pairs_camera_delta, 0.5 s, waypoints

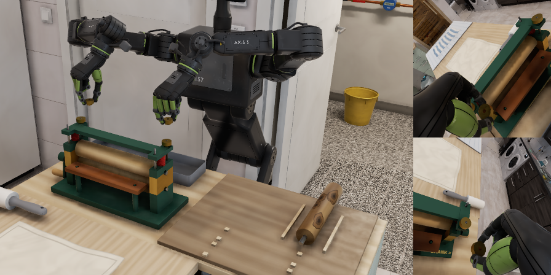R -354 -114 1490, -2 90 44, -76 27 -59, 11, tips 15 28 124, 15 63 125, 7 45 63, -10 42 56, -22 41 51. L -109 -52 1378, -2 91 42, 76 -26 59, 12, tips 16 -27 124, 15 -63 125, 7 -45 63, -10 -43 56, -22 -42 51. Base. Camera 1648, 3 -90 -42

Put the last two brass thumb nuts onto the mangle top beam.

R: position x=-33 y=+33 z=-91 rotation rx=-0.3 ry=+2.8 rz=+2.0 grip=-11 thumb thumb_x=+1 thumb_y=+12 thumb_z=-4 index index_x=+2 index_y=-13 index_z=-4 middle middle_x=+0 middle_y=+0 middle_z=+0 ring ring_x=+0 ring_y=+0 ring_z=+0 little little_x=+0 little_y=+0 little_z=+0 | L: position x=-20 y=+38 z=-99 rotation rx=-0.5 ry=+2.4 rz=+1.1 grip=-12 thumb thumb_x=+1 thumb_y=-11 thumb_z=-3 index index_x=+2 index_y=+11 index_z=-3 middle middle_x=+0 middle_y=+0 middle_z=+0 ring ring_x=+0 ring_y=+0 ring_z=+0 little little_x=+0 little_y=+0 little_z=+0 | base forward=+0 left=+0 turn_left=+0.0
